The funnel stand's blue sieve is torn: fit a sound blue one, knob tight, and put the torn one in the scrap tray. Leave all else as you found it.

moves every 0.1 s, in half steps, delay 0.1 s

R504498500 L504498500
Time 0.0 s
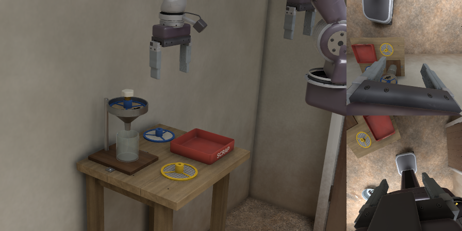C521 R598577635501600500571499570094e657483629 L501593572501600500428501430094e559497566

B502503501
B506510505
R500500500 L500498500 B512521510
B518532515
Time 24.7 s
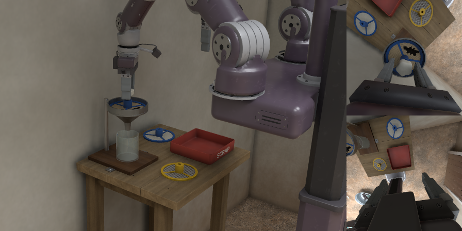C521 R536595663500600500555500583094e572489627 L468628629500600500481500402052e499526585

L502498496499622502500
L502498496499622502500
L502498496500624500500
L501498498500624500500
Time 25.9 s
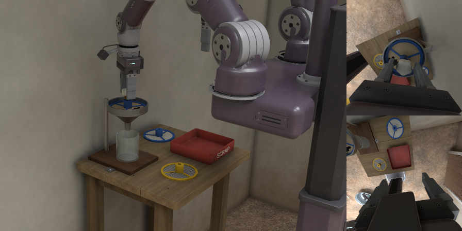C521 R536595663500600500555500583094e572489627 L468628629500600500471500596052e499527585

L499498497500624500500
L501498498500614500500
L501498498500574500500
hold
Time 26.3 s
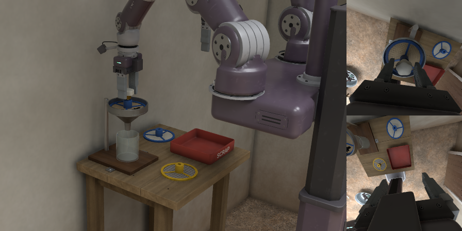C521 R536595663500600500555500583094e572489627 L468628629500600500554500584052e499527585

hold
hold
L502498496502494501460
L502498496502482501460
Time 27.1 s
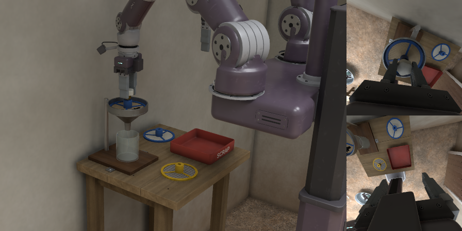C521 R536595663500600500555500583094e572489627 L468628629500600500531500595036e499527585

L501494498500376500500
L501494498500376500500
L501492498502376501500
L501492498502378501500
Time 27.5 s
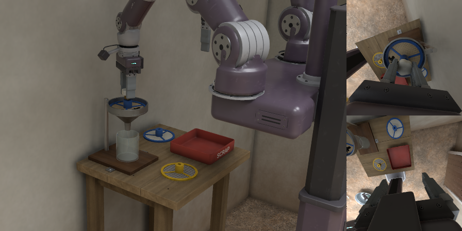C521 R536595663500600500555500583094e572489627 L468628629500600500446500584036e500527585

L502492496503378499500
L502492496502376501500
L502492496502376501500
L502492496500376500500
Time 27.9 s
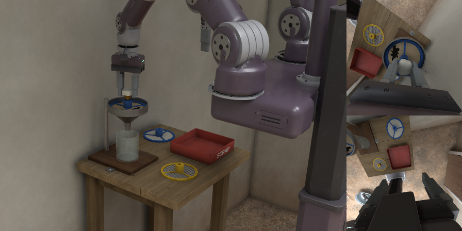C521 R535595663500600500555500583094e572489627 L468628629500600500401500512036e500526585

L502492496500378500500
L502492496502378501500
L502492496502376501500
L502492496501376498500
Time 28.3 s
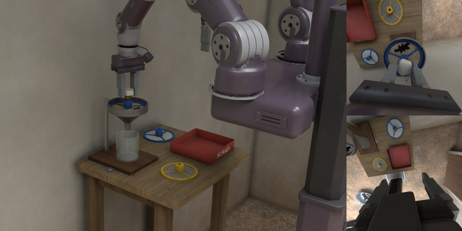C521 R536595663500600500555500583094e572489627 L468628629500600500428500431036e500527585

L502492496501376498500
L502492496502376501500
L502492496502378501500
L502492496503378499500
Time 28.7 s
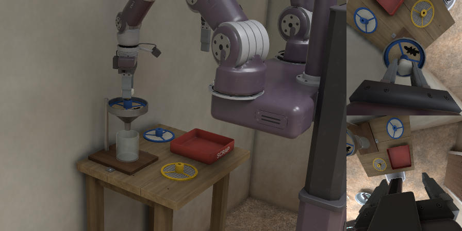C521 R536595663500600500555500583094e572489627 L468628629500600499508499400036e500527585

L501492498503376499500
L501492498502376501500
L501492498502376501500
L501492498502378501500
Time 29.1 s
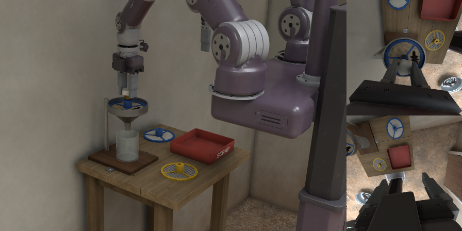C521 R536595663500600500555500583094e572489627 L468628629500600499582499443036e500527585

L501492498502378501500
L501492498502384501500
L501492498502426501500
L501492498502470501500
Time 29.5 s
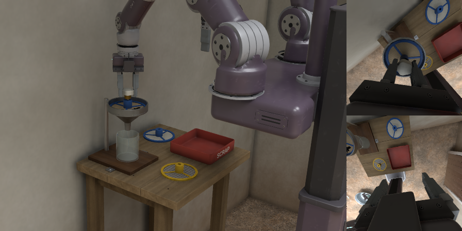C521 R536595663500600500555500583094e572489627 L468628629501600499597500526036e499527585

hold
hold
L501492498502506501516
L501492498500518500500
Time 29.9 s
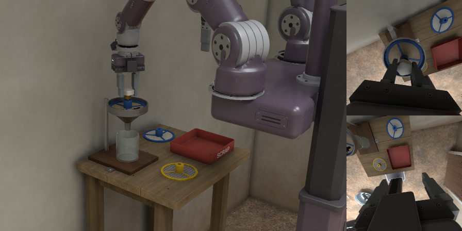C521 R536595663500600500555500583094e572489627 L468628629501600500592500538036e500527585

L502496496499556502500
L502502496499594502500
L502502496500614500500
L502500496500618500500
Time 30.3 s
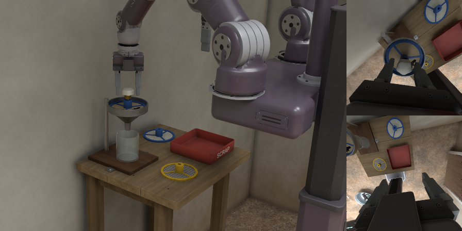C521 R536595663500600500555500583094e572489627 L468627629500600500600500502052e500526585

L502500496500618500500
L502500496500618500500
Re499502502 L502502496500618500500e495498506
L501502498499618502500
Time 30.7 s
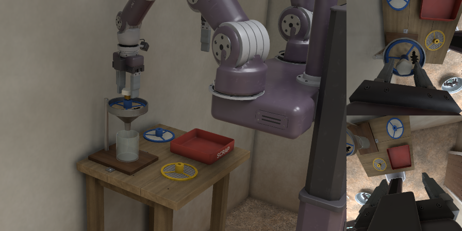C521 R536595663500600500555500583094e572489627 L468628629500600500567500426052e500526585

L501500498499618502500
L501498498500618500500
L501496498500618500500
L502498496499618502500
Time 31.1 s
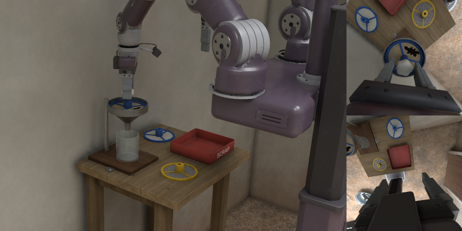C521 R536595663500600500555500583094e572489627 L468628629500600500489500401052e499526585

L502498496499618502500
L501498498498610499500
L499498497498570499500
L499498497500528500500
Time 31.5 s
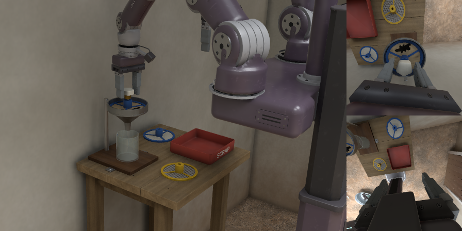C521 R536595663500600500555500583094e572489627 L468628629500600500419500441052e499526585

L502498496
hold
L501498498500498500460
L501498498500494500460
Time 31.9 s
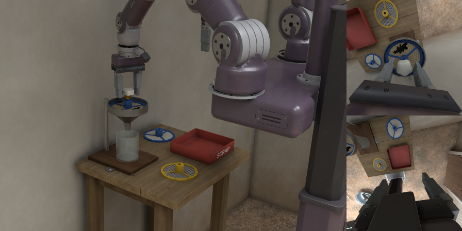C521 R536595663500600500555500583094e572489627 L468628629500600500413500451052e499526585

L501498498500482500460
L501498498500444500500
L501498498500406500500
L501498498502386501500
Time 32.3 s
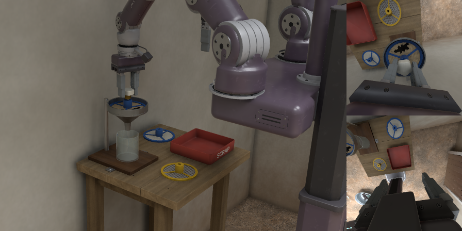C521 R536595663500600500555500583094e572489627 L468628629500600500423500437036e499526585

L501496498502382501500
L501496498500382500500
L501494498501382498500
L502494496502382501500
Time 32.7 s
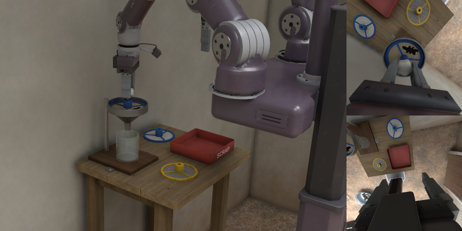C521 R536595663500600500555500583094e572489627 L468628629500600500495500400036e499526585

L502494496502382501500
L502492496502382501500
L502492496503382499500
L502492496503382499500
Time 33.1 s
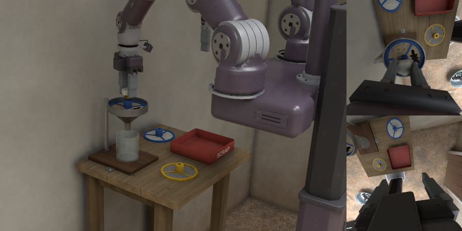C521 R535595663500600500555500583094e572489627 L468628629500600499571500430036e500526585

L502496496500382500500
L499500497500382500500
L501500498500390500500
L501500498500428500500
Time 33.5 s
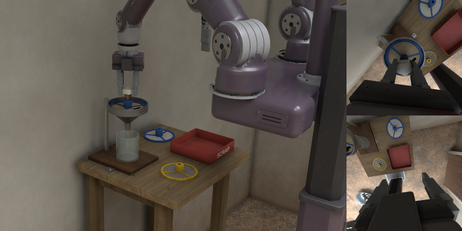C521 R536595663500600500555500583094e572489627 L468627629500600500600500507036e500526585

L501498498500472500500
hold
L502496496
R497498496500500500460 L502494496
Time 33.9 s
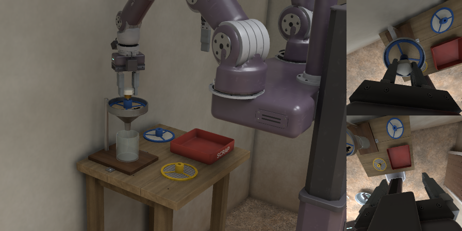C521 R536595663500600500555500583094e572489627 L468627629500600500592500538036e500526585

R483504489500500500460 L500478496
R464508479500500500463 L497462492500498500500
R442514468 L492450473500494500500
R424520460 L482452448500490500500
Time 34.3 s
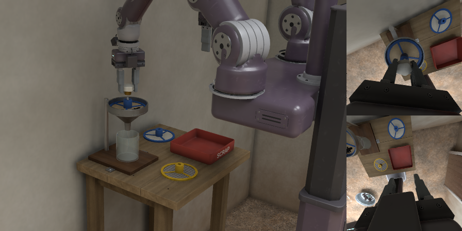C521 R532596661500600500555500583052e570490627 L468623629500600500592500538036e500523584

R410524453 L472466420500484500500
R402524449 L467484399498478499500
R400524446 L464494391498476499500
R399526447 L462498390498474499500
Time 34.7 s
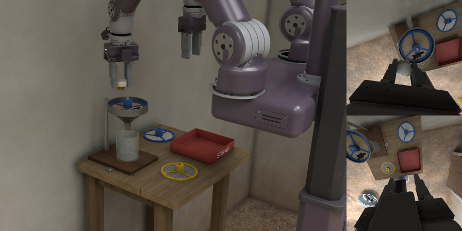C521 R515601653501600500555499583052e558495627 L463617614500600500588500548036e498514574

R401528448 L463496393500474500500
R401526448 L466496397500474500500
R401526448 L471496408497476501500
R402528449 L476498424497480501500
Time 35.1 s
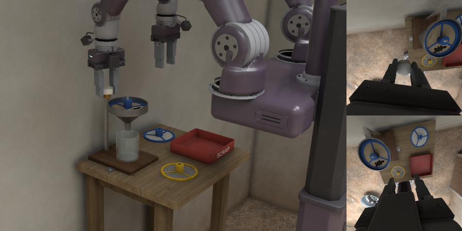C521 R494607642501600501555499583052e543503624 L455616593500600501577499564036e494509562

R405534453498500504500 L484498449497486501500
R411542458 L490498468498490499500
R433552468 L497498485
R457556478
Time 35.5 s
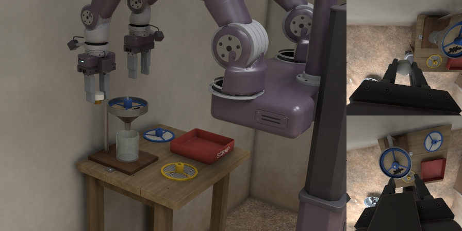C521 R474614632501600500555499583052e530516620 L451616581500600500569500572036e492507556

R480548490
R493532496
R500516500
hold
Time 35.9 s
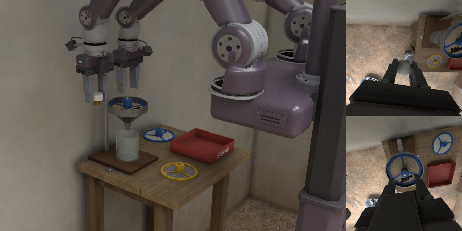C521 R468624629501600500555500583052e524526619 L451616580501600500569500572036e492507556

L503498499
hold
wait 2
R504498502 L504496502
R505498503
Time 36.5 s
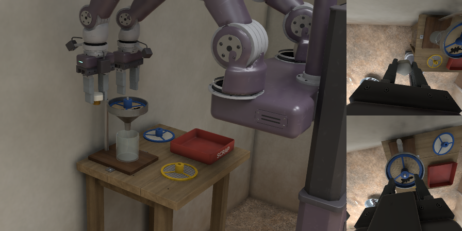C521 R468625629500600500555500583052e524526619 L451616580501600500569500572036e492507556

hold
hold
hold
R502516501
R504534502
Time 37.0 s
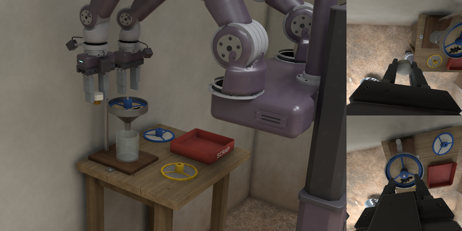C521 R468625629500600500555500583052e524526619 L451616580501600500569500572036e492507556

R504544502
R502542501
R502534501
R503522499 L504498500
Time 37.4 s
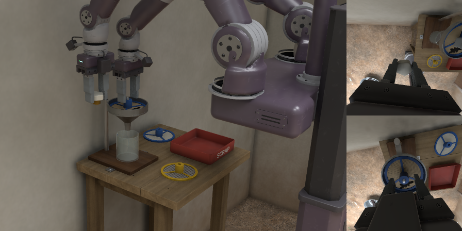C521 R468633630500600500555500583052e522531620 L451616580501600500569500572036e492507556

R503510499
hold
hold
R502498501500500500460
